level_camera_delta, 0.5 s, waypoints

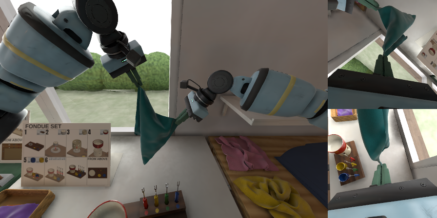R 60 259 372, -57 81 15, 0 -18 98, 2. L -93 105 391, 20 83 51, -86 40 -31, 2. Base. Head 0 29. Camera 574, 0 48 88, 100 0 0

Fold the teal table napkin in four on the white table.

R540490520506506477499 L505530520487469488498 B500500500 E501500
